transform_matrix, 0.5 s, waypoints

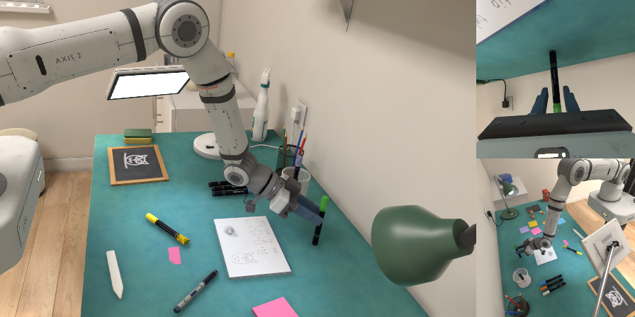R 784 53 89, 81 -40 -43, 44 90 1, 30. Camera 335 -633 647, 28 84 -47, 96 -27 9
matrix: -0.381 0.444 0.811 0.784 0.198 0.896 -0.398 0.053 -0.903 0.009 -0.430 0.089; gripper: 0.030

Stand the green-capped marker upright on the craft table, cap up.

matrix: -0.383 0.444 0.810 0.781 0.199 0.896 -0.397 0.055 -0.902 0.010 -0.431 0.092; gripper: 0.034
